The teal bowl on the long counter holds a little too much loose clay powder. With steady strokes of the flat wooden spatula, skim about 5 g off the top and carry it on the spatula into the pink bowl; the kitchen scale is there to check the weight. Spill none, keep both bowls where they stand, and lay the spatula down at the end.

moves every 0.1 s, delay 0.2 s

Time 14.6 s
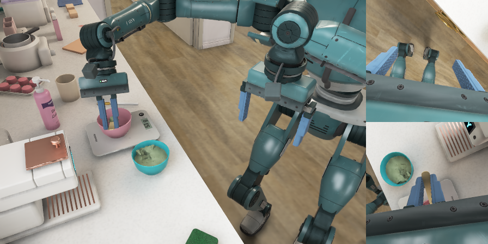C539 R453619390510586451402500480015e483575480 L542600363499600500422500562110e607562331

R498495506486500497500
R498496506489500497500
R499498504493500498500
R500499502496500499500
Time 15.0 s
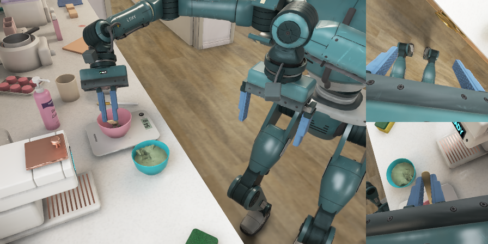C539 R452616392514573433402500479015e485578491 L542600363499600500422500562110e607562331

R501499501
R500500501499500500500
hold
hold
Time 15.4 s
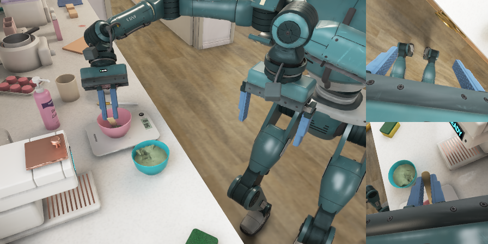C539 R452616393515569429402500479015e487579494 L542600363499600500422500562110e607562331

hold
R500500500
hold
R500499499
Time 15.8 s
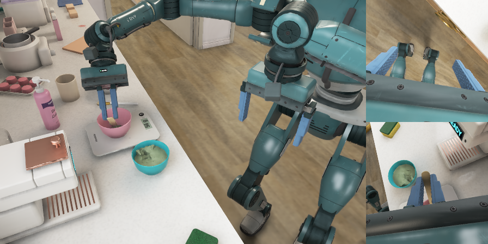C539 R452616394515568428402500479015e487579494 L542600363499600500422500563110e607562331

R501496497502500500500
R503493493504500501500
R507489487507500502500
R511487480510500502500
R517488473511500502500e492488472 Le500500500
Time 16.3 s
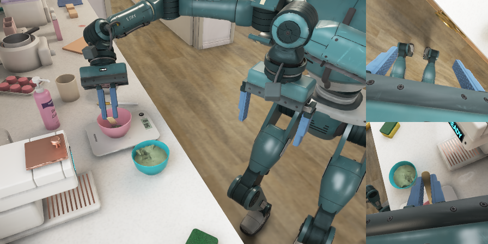C539 R452614392515570430402500480015e486578493 L542600363499600500422500562110e607562331

R524492468510500503500
R531499465508500503500
R534504463507500502500
R536507461506500501500
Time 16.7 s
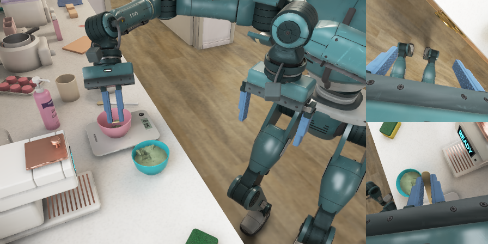C539 R459609381512580441402500479015e483574482 L542600363499600500422500563110e607562331

R536508462506500501500
R533511467505500501500e501493465
R528514473505500501500e502497469
R520517482e502501480
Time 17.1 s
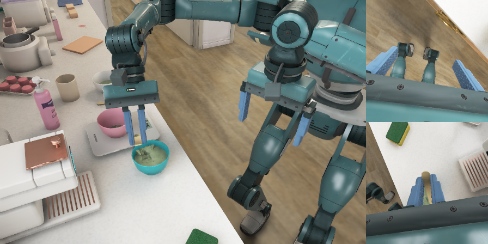C539 R474612365510586450402500480015e482572466 L542600363499600500422500562110e607562331

R513521491502500500500e501504489
R506520499
R502517503
R499514507499500500500
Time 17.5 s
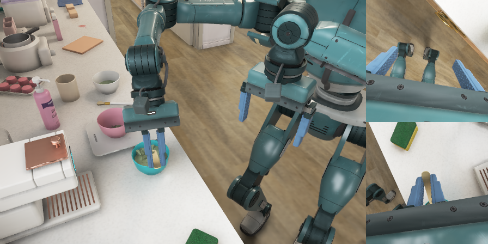C539 R483619357509588454402500480015e483572457 L542600363500600500422500562110e607563331

R498509508498500499500
R498507510498500499500
R498505510498499500500
R498505510
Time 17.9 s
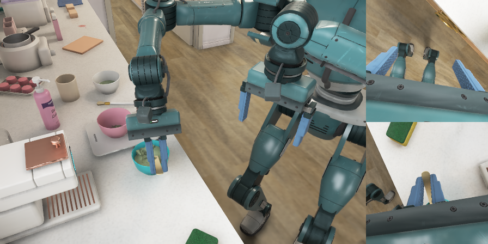C539 R483625359510588453402500480015e482575459 L542600363499600500422500563110e607562331

R498506509501500500500
R498507508504500500500
R499506505507500501500
R500504502509500502500
